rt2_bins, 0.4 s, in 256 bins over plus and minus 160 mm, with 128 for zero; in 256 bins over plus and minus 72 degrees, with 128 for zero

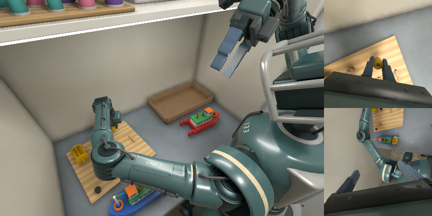R 196 159 544, -5 54 -84, 24 -81 -53, 110. L 609 351 67, 22 -11 -97, -48 -88 -1, 23. Base. Camera 18 450 710, 60 -42 -68, -56 -83 2

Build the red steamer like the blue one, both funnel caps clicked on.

0 128 128 128 128 128 128 0 88 44 147 127 128 100 218 128 128 128
